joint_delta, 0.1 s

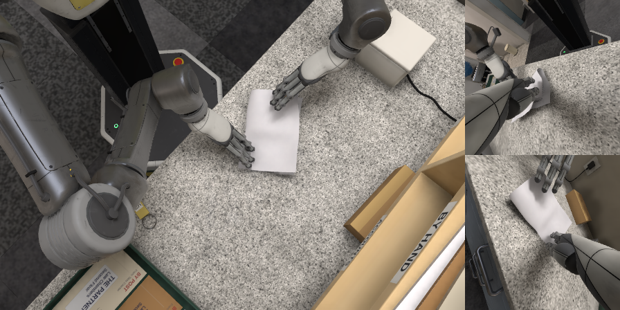R joints 74 34 -123 131 20 -82 103, 414 -92 23, -5 -36 -93, 89 42 -21, 38, tips 30 105 101, 29 155 104, 5 162 114, -19 157 105. L joints 99 50 -147 111 22 10 0, 542 178 78, 41 -3 -91, 61 75 25, 39, tips 30 -105 101, 29 -155 105, 5 -165 110, -19 -156 105. Torso joints 851. Camera 623 -233 953, -15 17 -97, 75 66 -1

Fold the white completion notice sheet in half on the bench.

R494499498494495502500501t500500500i500499500m500504495r500500500 L500500500500500500500501t500501500i500500499m500500500
